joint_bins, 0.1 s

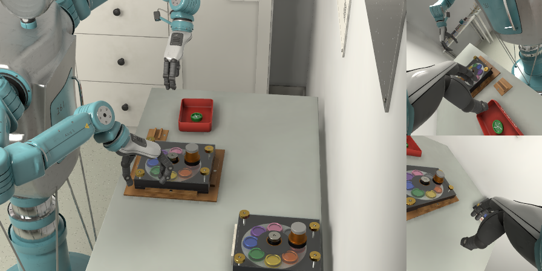R joints 122 76 -112 143 64 -62 55, 403 -237 163, -1 0 -100, 94 33 -1, 60, tips 15 10 124, 24 84 125, 7 84 125. L joints 115 68 -106 116 125 -63 -54, 400 220 172, 0 0 -100, 6 100 0, 60, tips 15 -9 125, 24 -84 126, 7 -84 126. Torso joints 270. Base. Camera 690 -1465 1150, -10 82 -57, 99 12 -1

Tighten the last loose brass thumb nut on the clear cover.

128 128 128 128 128 128 128 158 128 128 128 128 128 128 128 128 128 127 133 127 130 122 133 137 159 128 128 128 128 128 128 128 128 128 128 128 128 128
